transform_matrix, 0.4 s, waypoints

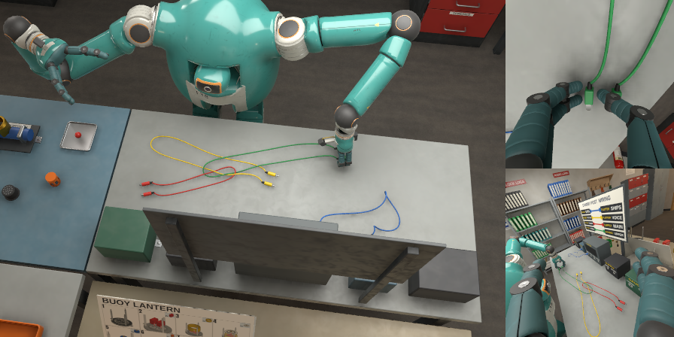R 336 -296 442, 46 88 -14, 85 -48 -22, 126, tips 0 -75 146, 12 74 147, -12 74 147. L 265 443 18, 4 10 -99, -97 -22 -6, 20, tips 0 19 145, 12 -18 147, -12 -18 146. Base. Camera 1055 241 1469, -44 -6 -90, -12 99 -1
right matrix: 0.265 0.847 0.461 0.336 0.018 -0.482 0.876 -0.296 0.964 -0.223 -0.143 0.442; gripper: 0.126; thumb: 0.000 -0.075 0.146; index: 0.012 0.074 0.147; middle: -0.012 0.074 0.147
left matrix: 0.229 -0.972 0.044 0.265 -0.970 -0.224 0.098 0.443 -0.086 -0.065 -0.994 0.018; gripper: 0.020; thumb: 0.000 0.019 0.145; index: 0.012 -0.018 0.147; middle: -0.012 -0.018 0.146
base: 0.000 0.000 0.000

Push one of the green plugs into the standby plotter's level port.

right matrix: 0.264 0.847 0.461 0.336 0.019 -0.483 0.876 -0.296 0.964 -0.223 -0.143 0.442
left matrix: 0.230 -0.972 0.046 0.265 -0.969 -0.224 0.099 0.443 -0.086 -0.067 -0.994 0.016; gripper: 0.011; thumb: 0.000 0.014 0.145; index: 0.012 -0.013 0.147; middle: -0.012 -0.013 0.146
